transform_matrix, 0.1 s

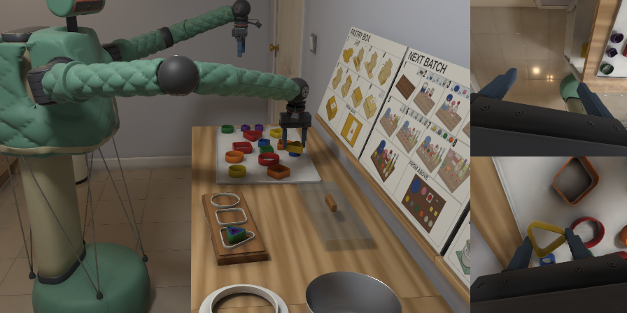R 918 -67 93, 0 0 -100, -97 -23 0, 58. L 630 609 314, 0 0 -100, 0 -100 0, 110. Base. Camera 931 -1703 704, -13 92 -38, 99 14 0
right matrix: 0.227 -0.974 0.005 0.918 -0.974 -0.227 -0.001 -0.067 0.002 -0.004 -1.000 0.093; gripper: 0.058
left matrix: 1.000 0.001 -0.001 0.630 0.001 -1.000 0.000 0.609 -0.001 0.000 -1.000 0.314; gripper: 0.110
base: 0.000 0.000 0.000

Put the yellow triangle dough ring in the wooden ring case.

right matrix: 0.137 -0.991 0.000 0.903 -0.991 -0.137 -0.003 -0.124 0.003 0.000 -1.000 0.102; gripper: 0.049
left matrix: 1.000 0.001 -0.002 0.630 0.001 -1.000 0.000 0.608 -0.002 0.000 -1.000 0.315
